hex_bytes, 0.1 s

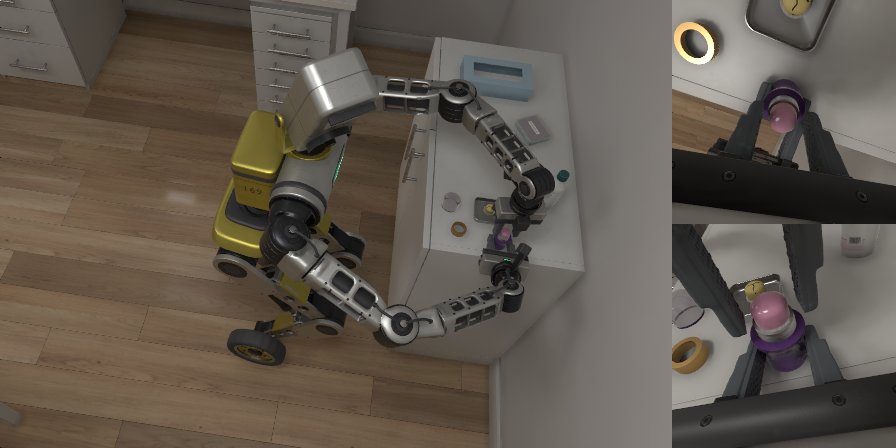R 508 1273 725, 16 39 91, 99 0 -17, 38. L 509 1224 727, 0 100 0, 100 0 1, 40. Base. Camera 1289, 6 86 51, 100 -7 0

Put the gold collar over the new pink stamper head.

800800800800800800FEE8007FF77F800800800A2D800800800
